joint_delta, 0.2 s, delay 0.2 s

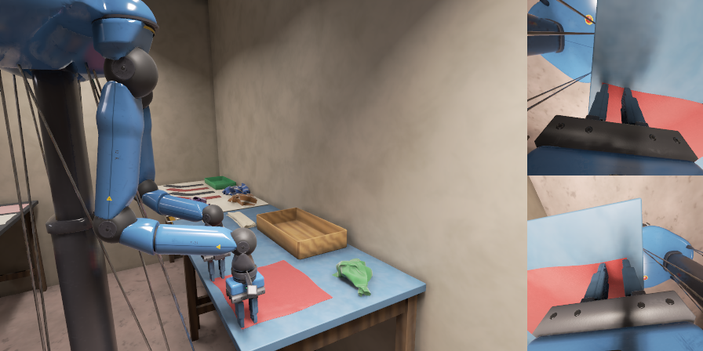R joints 16 -18 101 0 -83 -110, 304 -280 16, 1 0 -100, -100 -7 -1, 27. L joints -48 -8 92 0 -84 -38, 283 -7 15, 0 0 -100, 100 7 0, 26. Torso joints 787. Base. Camera 92 -985 541, 36 92 -17, 93 -37 -4

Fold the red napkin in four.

R500500496500505501500 L500500498500503500500 B500500500
